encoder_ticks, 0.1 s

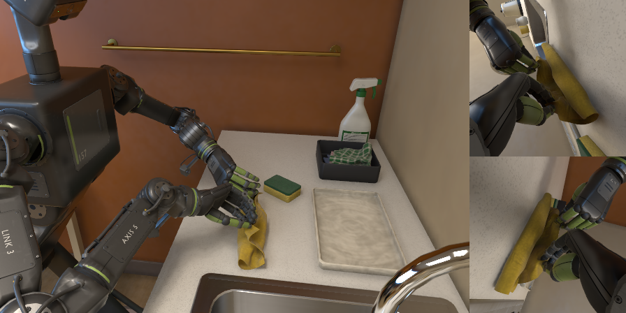R joints 51 46 -70 130 13 -53 -15, 479 -66 984, 86 -9 -50, 10 100 0, 0, tips 13 45 122, 21 56 126, 4 53 124, -12 50 122, -27 51 109. L joints 39 43 -58 131 16 -54 -26, 477 68 983, 87 8 -49, -9 100 0, 0, tips 17 -43 123, 22 -58 126, 4 -57 125, -12 -52 121, -27 -54 109. Torso joints 442. Base. Camera 538 -699 1483, -12 88 -46, 99 14 0
2625,2568,1255,3530,2200,1447,1877,0,13,45,122,21,56,126,4,53,124,-12,50,122,-27,51,109,2497,2538,1391,3536,2226,1438,1750,0,17,-43,123,22,-58,126,4,-57,125,-12,-52,121,-27,-54,109,442,0,0,2048

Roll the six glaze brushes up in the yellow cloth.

2625,2568,1255,3529,2200,1448,1876,0,16,49,121,20,50,123,4,52,125,-12,50,122,-27,52,109,2497,2538,1391,3536,2226,1438,1750,0,18,-60,115,20,-43,120,4,-53,122,-12,-52,121,-27,-54,109,442,0,0,2048
